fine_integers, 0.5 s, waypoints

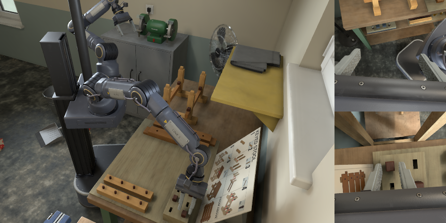R 425 -726 96, -22 -41 -89, -88 47 1, 31. L 190 381 376, 43 -44 -79, -71 -70 0, 110. Base. Camera 265 -1164 928, 11 77 -62, 99 -10 5
42519,-72624,9649,13898,-23198,3357,3097,19048,38130,37600,25454,-10598,8723,10974,0,0,0

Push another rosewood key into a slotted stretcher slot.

42519,-72624,7449,13950,-23085,3544,0,19043,38181,37587,25449,-10593,8726,10974,1,8,7
